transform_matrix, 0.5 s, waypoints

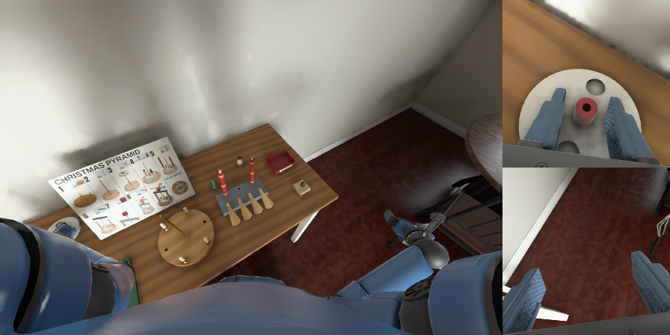R 393 -567 113, 68 -35 -64, -45 -89 0, 94. L 306 822 31, 39 74 -55, 89 -46 0, 45. Base. Head 3 54. Camera 103 4 826, 58 3 -81, 5 -100 0
right matrix: 0.575 -0.452 0.681 0.393 -0.291 -0.892 -0.346 -0.567 0.764 0.001 -0.645 0.113; gripper: 0.094
left matrix: 0.254 0.885 0.389 0.306 0.490 -0.465 0.738 0.822 0.834 0.003 -0.552 0.031; gripper: 0.045
base: 0.000 0.000 0.000
head: 0.052 0.949

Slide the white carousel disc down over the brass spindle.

right matrix: 0.576 -0.452 0.681 0.393 -0.291 -0.892 -0.346 -0.567 0.764 0.001 -0.645 0.113
left matrix: 0.254 0.886 0.389 0.306 0.490 -0.465 0.737 0.822 0.834 0.003 -0.552 0.032; gripper: 0.000
